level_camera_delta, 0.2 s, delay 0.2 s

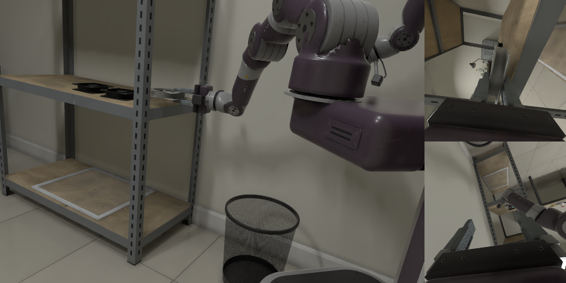R 336 20 953, -72 54 44, -58 -12 -81, 94. L -106 152 1102, -92 2 40, 1 100 -2, 29. Camera 794, 3 27 96, 99 -11 0

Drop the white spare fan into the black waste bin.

R500500500 L510498497498503499490
